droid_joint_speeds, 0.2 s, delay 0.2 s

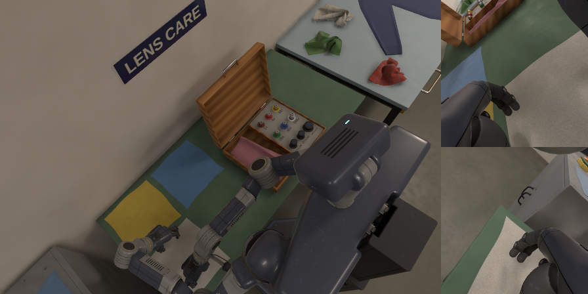R joints -46 62 -65 46 55 -50 -4, 260 380 35, 0 -1 -100, 0 100 -1, 58, tips 15 10 124, 24 83 125, 6 83 126, -10 40 66, -21 39 59. L joints 68 55 -66 64 85 -99 -98, 437 376 35, 0 0 -100, 0 100 0, 57, tips 15 -10 125, 23 -83 125, 7 -83 125, -10 -41 66, -21 -39 60. Torso joints 576. Base. Camera 40 315 1224, 39 -29 -87, -74 -66 -11

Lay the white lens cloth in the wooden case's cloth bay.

[0.00, -0.04, -0.01, -0.02, -0.02, 0.05, -0.01, 0.39, 0.000, 0.000, 0.000, 0.000, 0.000, 0.000, 0.000, 0.000, 0.000, 0.000, 0.000, 0.000, 0.000, 0.000, 0.000, -0.01, -0.02, -0.01, -0.04, -0.02, 0.03, -0.05, 0.40, 0.000, 0.000, 0.000, 0.000, 0.000, 0.000, 0.000, 0.000, 0.000, 0.000, 0.000, 0.000, 0.000, 0.000, 0.000, 0.000, 0.000, 0.000, 0.00]
